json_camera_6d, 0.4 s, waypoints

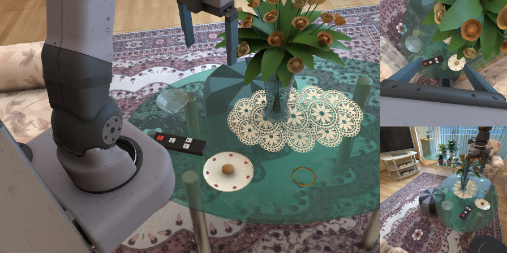R 49 -189 899, 12 69 72, 71 45 -55, 128. Camera 1355, -12 -69 -72
{"arm": {"position": [0.049, -0.189, 0.899], "rotation": [0.695, -0.573, 0.435, 0.709, 0.445, -0.547], "gripper": 0.128}}

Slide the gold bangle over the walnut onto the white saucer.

{"arm": {"position": [0.053, -0.176, 0.895], "rotation": [0.695, -0.573, 0.435, 0.709, 0.445, -0.547], "gripper": 0.074}}
